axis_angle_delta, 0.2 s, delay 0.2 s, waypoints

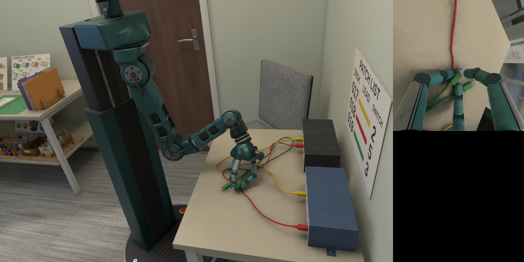R 413 55 22, 6 -61 -79, -83 -47 31, 25, tips 0 -21 153, 18 10 152, -18 11 152. Base. Camera 868 -619 744, -58 64 -50, 79 60 -14

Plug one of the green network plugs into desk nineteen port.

position: 0.0 0.0 -0.2; gripper: 1.9; thumb: 0.0 0.3 -0.1; index: -0.3 -0.2 -0.1; middle: 0.3 -0.2 -0.1
